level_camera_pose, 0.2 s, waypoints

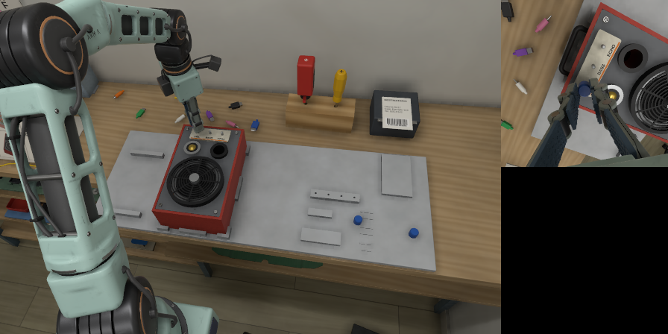R -207 710 641, 0 100 0, 49 0 -87, 19. Base. Camera 862, -7 82 57, 100 9 0
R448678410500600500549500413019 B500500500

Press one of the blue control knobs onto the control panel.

R448679410500600500549500413010
